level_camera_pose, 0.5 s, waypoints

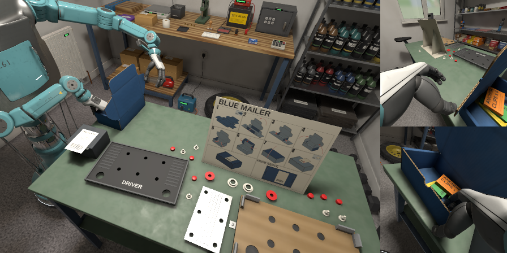R -396 698 747, -13 99 10, 99 14 -5, 44, tips 15 17 124, 22 78 126, 4 75 125. L -166 577 898, -38 80 -47, -82 -6 57, 64, tips 14 -9 124, 21 -88 126, 4 -87 126. Base. Camera 1540, 4 70 71, 100 -6 0
R401675437487599510599514495044t500500500i500500500m500500500 L459644474462580453418494557064t500500500i500500500m500500500 B500500500

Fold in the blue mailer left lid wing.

R400678436483598509598517495055t500499500i499504500m501516503 L447644472456569442420500560048t501491500i500507499m500511499
